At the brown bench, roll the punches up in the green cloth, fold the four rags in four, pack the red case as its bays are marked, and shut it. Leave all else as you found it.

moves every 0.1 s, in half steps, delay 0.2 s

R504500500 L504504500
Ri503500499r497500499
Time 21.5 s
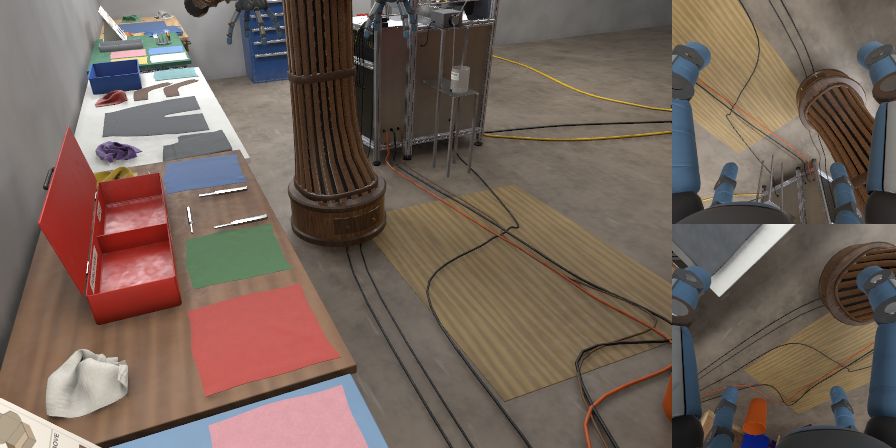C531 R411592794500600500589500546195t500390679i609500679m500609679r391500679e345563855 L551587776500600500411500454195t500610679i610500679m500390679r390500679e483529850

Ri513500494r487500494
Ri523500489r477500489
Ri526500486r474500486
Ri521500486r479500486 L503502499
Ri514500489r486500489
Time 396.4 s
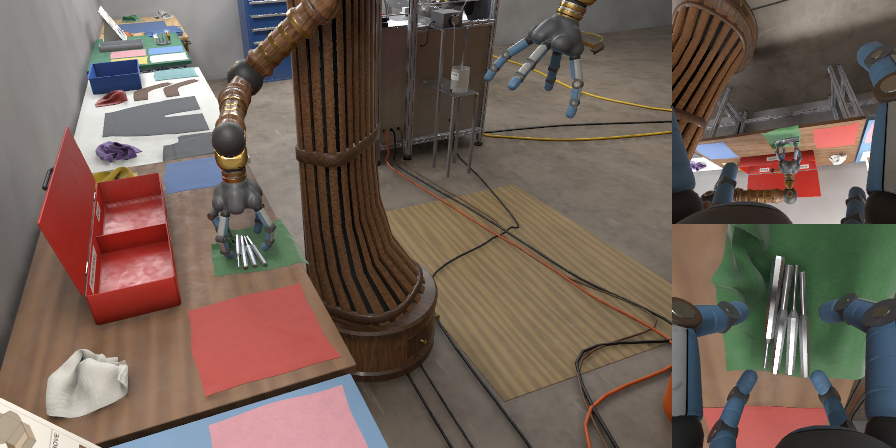C531 R433674529500600500591500459110t500435679i565500679m500565679r435500679e427594632 L615588554466594497573525436195t500610679i646500657m500390679r354500657e660532658

R499514502
hold
hold
hold
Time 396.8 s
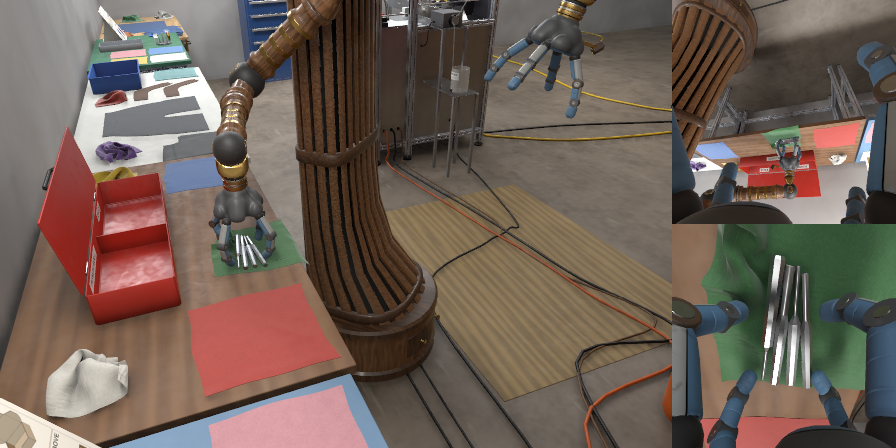C531 R433679529500600500591500459111t500435679i565500679m500565679r435500679e428595632 L615588554466594497573525436195t500610679i646500657m500390679r354500657e660532658

hold
hold
R501496503
hold
R499498504
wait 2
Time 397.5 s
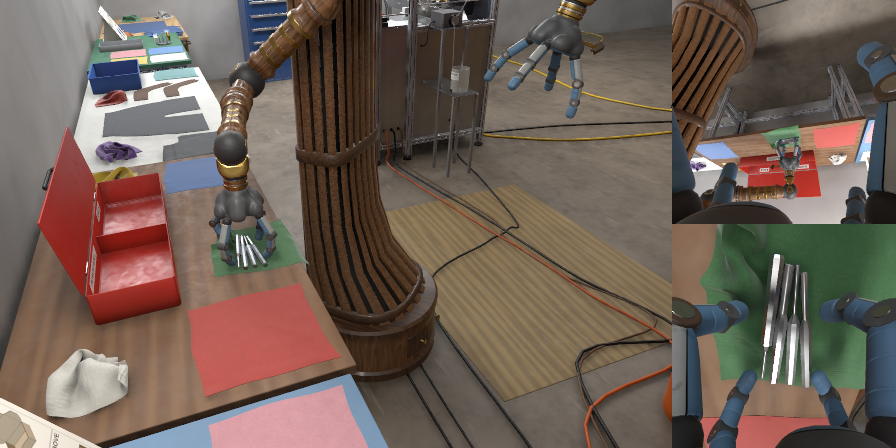C531 R433679529500600500591500459111t500435679i565500679m500565679r435500679e428595632 L615588554466594497573525436195t500610679i646500657m500390679r354500657e660532658

R499502502
R499506502
R499508502
R499508502t500502500i498500500m500498500r502500500
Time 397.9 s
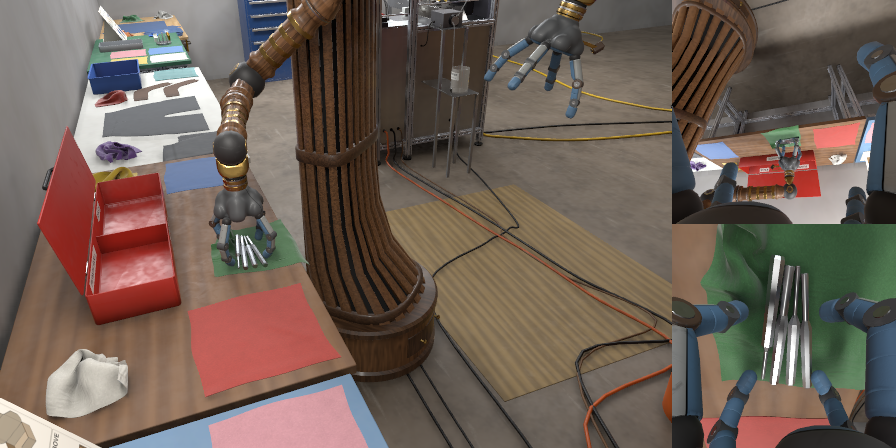C531 R433679529500600500591500459111t500435679i565500679m500565679r435500679e428595632 L615588554466594497573525436195t500610679i646500657m500390679r354500657e660532658

Rt500504500i495500500m500495500r505500500
Rt500506499i491500499m500491499r509500499
Rt500507499i490500499m500490499r510500499
R499500504498498499500t500508498i490500498m500489498r511500498
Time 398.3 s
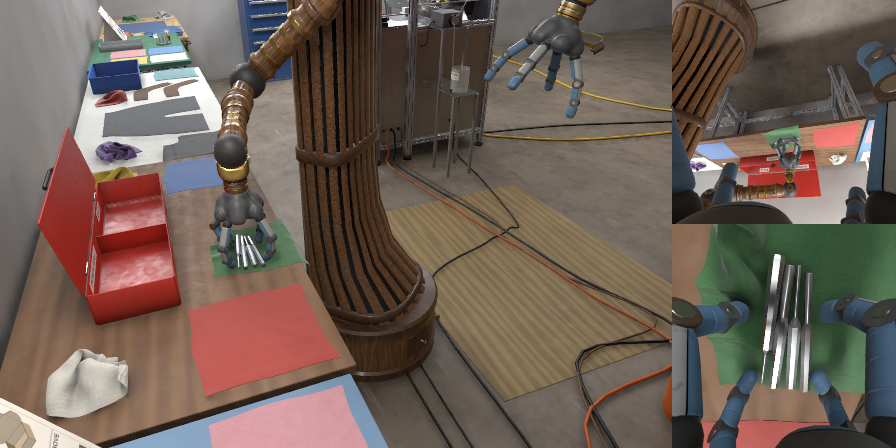C531 R433681529500600500591500459108t500436679i563500679m500564679r437500679e429596632 L615588554466594497573525436195t500610679i646500657m500390679r354500657e660532658

Rt500508499i490500498m500489498r510500498
Rt500500501i502500501m500503501r498500501
R499498502t500499501i500500501m500501501r500500501
Rt500500501i504500502m500504502r497500502
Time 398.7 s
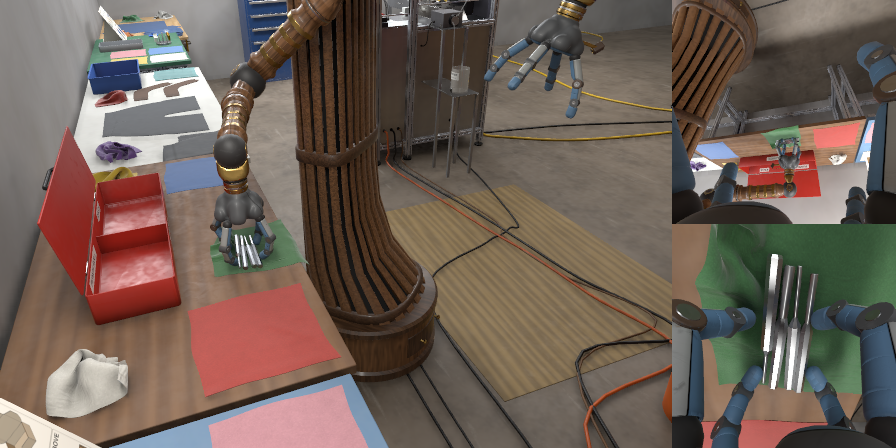C531 R433681529500600500592500460086t500446677i552500677m500552677r449500677e429595632 L615588554466594497573525436195t500610679i646500657m500390679r354500657e660532658

Ri498500500m500497500r503500500
R499498502500498500500t500506499i491500498m500491498r509500498
Rt500507498i488500497m500488497r511500497
Rt500504499i493500499m500493499r506500499
